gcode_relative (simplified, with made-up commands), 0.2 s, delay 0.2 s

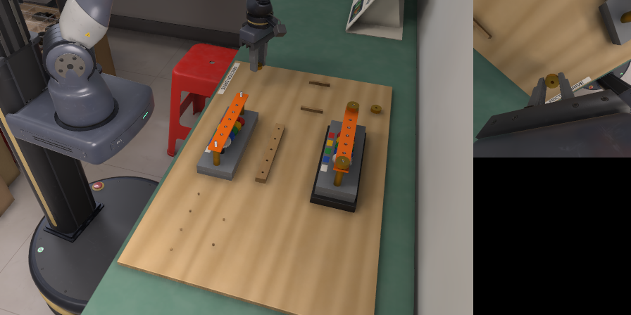R 418 313 887, 0 0 -100, -25 -97 0, 27. Base. Camera 773 -647 1521, -29 66 -70, 92 40 0

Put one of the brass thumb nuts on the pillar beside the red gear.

G91 G1 X5.1 Y-43.0 Z18.6 A-0.2 B-0.2 C8.3 S0.0
